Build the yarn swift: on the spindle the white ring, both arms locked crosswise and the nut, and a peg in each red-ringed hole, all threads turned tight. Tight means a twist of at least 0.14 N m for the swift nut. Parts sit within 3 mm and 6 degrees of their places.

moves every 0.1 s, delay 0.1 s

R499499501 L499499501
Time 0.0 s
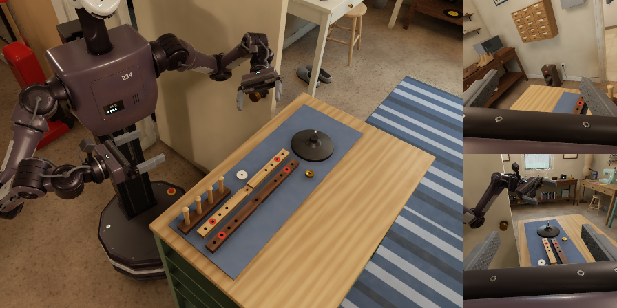C548 R447672415578507562562494422110e338713399 L518679462490507401409541512110e486724572

R499498501 L498498501
R498494500e500494500 L498494500e501494500
R498489500e500488500 L499488500e501487500
R498483501e500483500 L499483501e501482500
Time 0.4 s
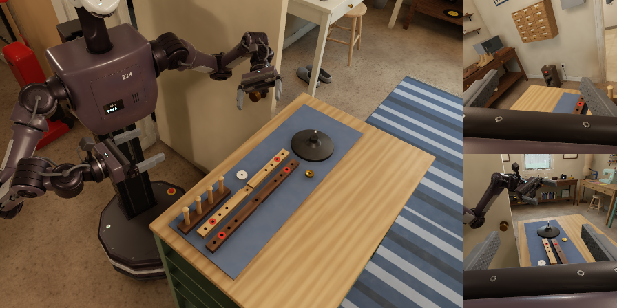C548 R447670414578507562562495422110e338712398 L518677462490507401409540512110e486723572

R498479501e501480499 L498479501e502479500
R499474501e503477498 L498474501e504477499
R499475500e502477498 L499474501e504477499
R499479500e501479499 L499478500e502478500
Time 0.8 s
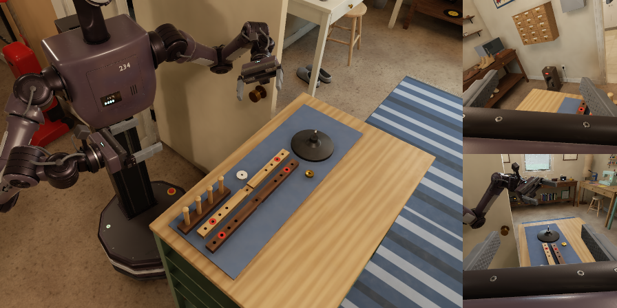C548 R447660415578507562562494422110e338704398 L518667462490507401409541512110e486714572

R498481501e501481500 L498480500e501480500
R498479501e501480500 L498479501e501480500
R498480501e501480500 L499480501e500480500
R499480500e500479500 L499480501e500479500
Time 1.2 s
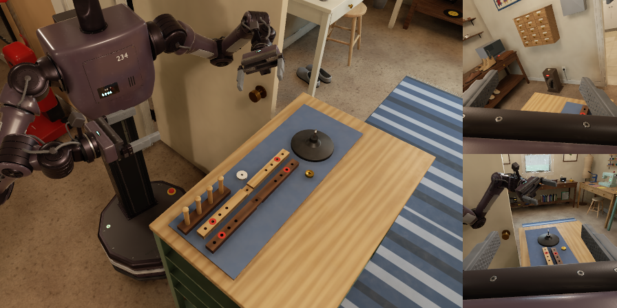C548 R447651415578507562562494422110e338692398 L518657462490507401409541512110e487703572

R499479501e501479500 L499479501e501478500
R498478501e501479499 L498478501e502478500
R498480501e501480500 L498479500e501480500
R498480500e501479500 L498479500e501479500
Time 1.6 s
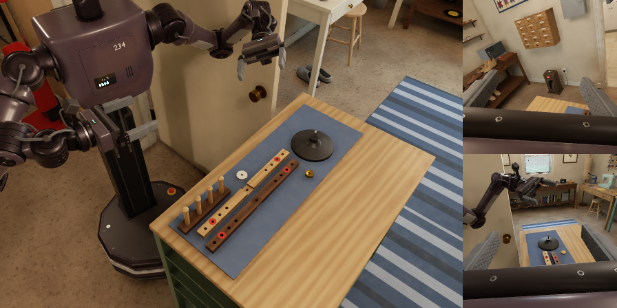C548 R447643415578507562562495422110e338686398 L518650462490507401409540512110e487696572

R499479500e500479500 L499479501e500479500
R499478501e501478499 L499479501e501478500
R498479501e501479499 L498478501e501478500
R498479501e501479500 L498479501e501479500
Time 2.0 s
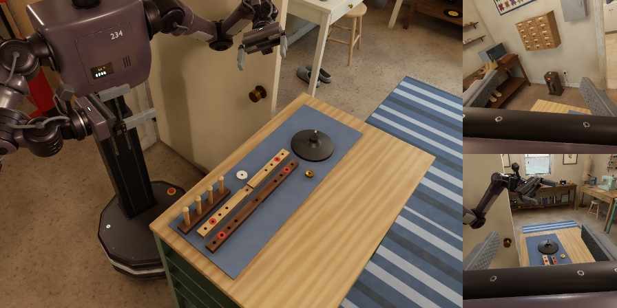C548 R447632414578507562562494422110e338674398 L518639462490507401409540512110e487685572

R498479501e501479500 L498479501e501479500
R498479501e501479500 L498479500e501479500
R499482500e500480500 L498481500e500479500
R499487500e498482502 L499486501e498482500
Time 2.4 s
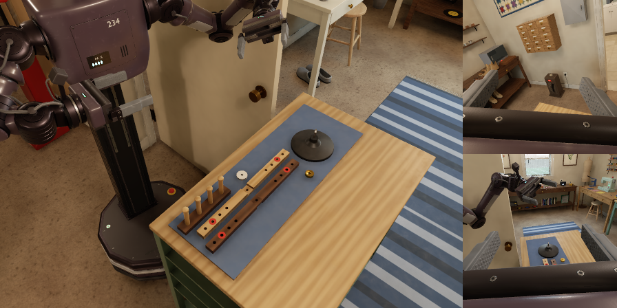C548 R447625415578507562562494422110e338667398 L518631462490507401409540512110e486678572

R498492501e499489501 L499492501e498489500
hold
hold
hold
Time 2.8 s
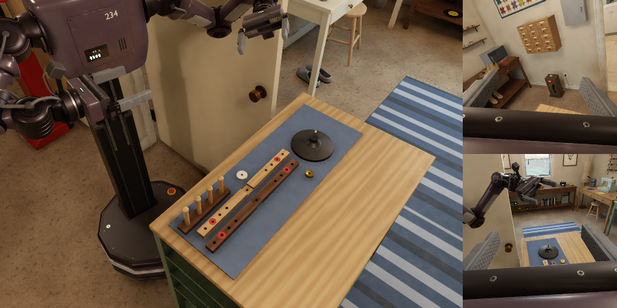C548 R447622415578507562562495422110e337663399 L518629462490507401409540512110e485673572

hold
L498498501
B500500498
B498501491
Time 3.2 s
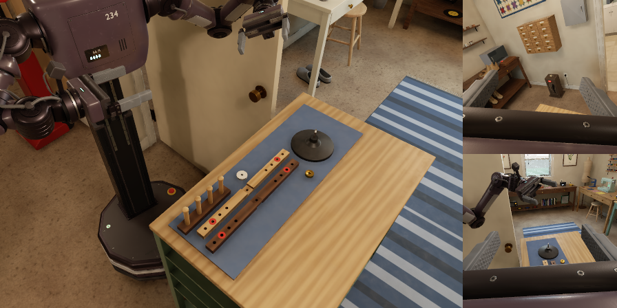C548 R447622415578507562562495422110e337663399 L518629462490507401409540512110e485673572

B496503480
B493506469
B491508458
B489509448
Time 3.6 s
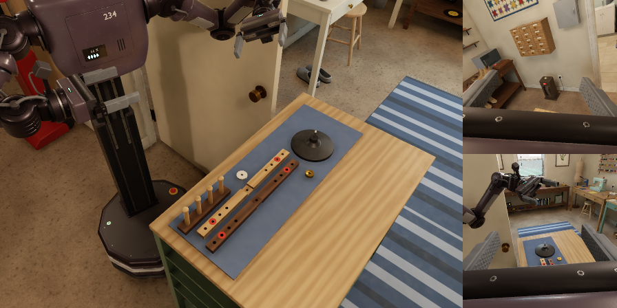C548 R438622413583507555555495417110e328663407 L513629454481507402411540520110e491673567

B488510440
B487512434
B486513428
B485514425
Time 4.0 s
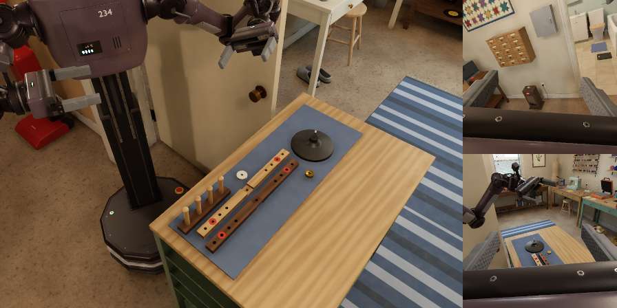C548 R421622413592507540540494408110e314663423 L502629440464507407416540535110e498673557

B484514423
B485514423
B485513426
B486512430
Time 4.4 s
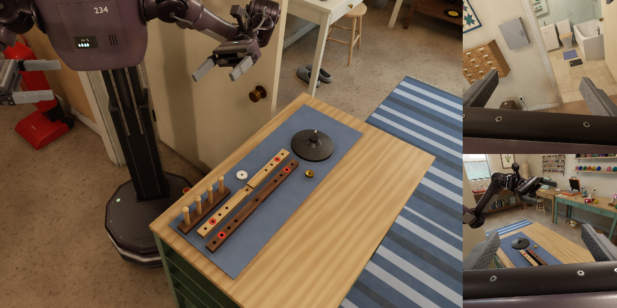C548 R399622417598507517518494402110e297663451 L485629425444507418426541554110e508673539

B487511436
B489510442
B490509451
B492507461
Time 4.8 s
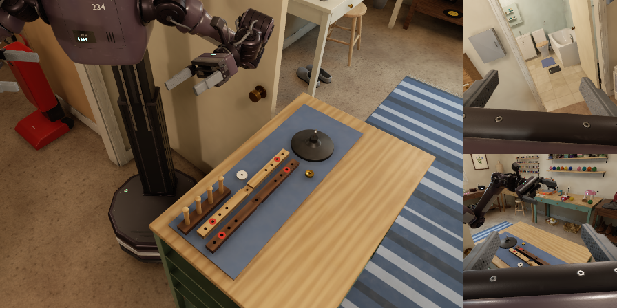C548 R381622425600507496497494400110e287663483 L466629415428507431439540568110e513673519

R500499501 B494504473
B497502484
hold
hold
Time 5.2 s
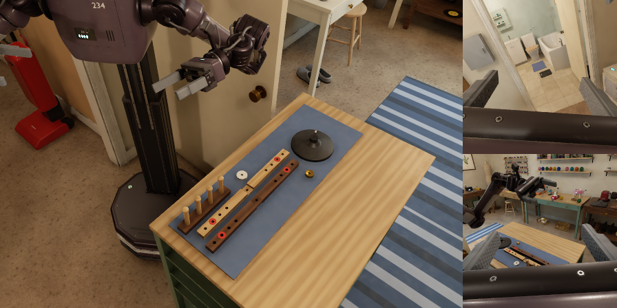C548 R376622428599507491491494401110e286663491 L461629413424507435443540571110e513673515

hold
hold
hold
R499499503
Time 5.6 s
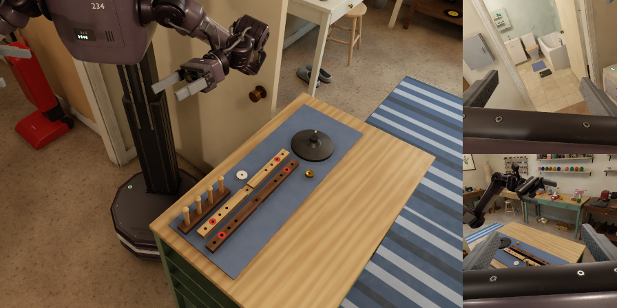C548 R376622427599507491491495401110e286663491 L461629413424507435443540571110e513673515

hold
hold
hold
hold
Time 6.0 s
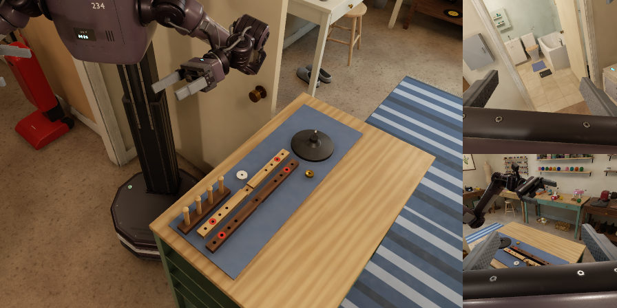C548 R376622427599507491491494401110e286663491 L461629413424507435443540571110e513673515

hold
L498500502501500500500
L495502501503501501500
L490504499505501501500
L486507498507501502500
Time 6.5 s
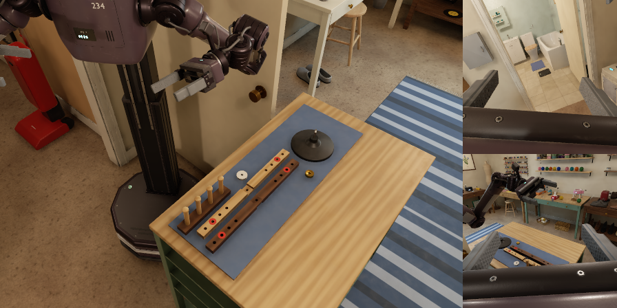C548 R376622427599507491491494401110e286663491 L460629413424508436443539573110e513673514

L483509497509502502500
L480512497512502502500e505494488
L477516497514501502500e505493486
L475519498516501502500e506491486
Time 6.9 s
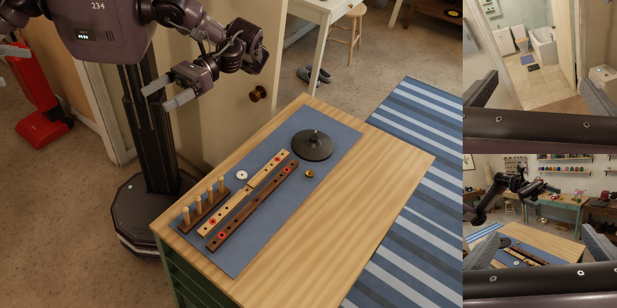C548 R376622427599507491491495401110e286663491 L453634411422515439444526579110e515671511

L473523499519501502500e507488485
L473526500521499502500e507486485
L474530502522498500500e508485485
L477534504523496499500
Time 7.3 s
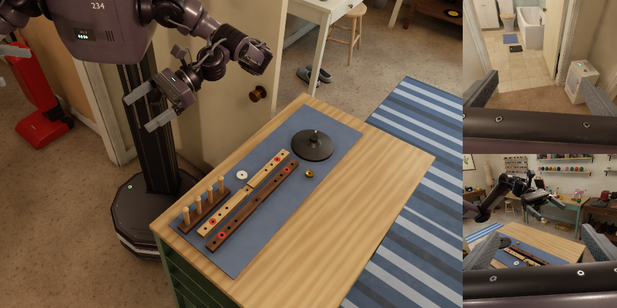C548 R376622427599507491491494401110e286663491 L440646409421531447443498582110e518665503

L480538506525494498500
L484542508525492498500
L490545510525489497500
L496547512526486495500e508477488
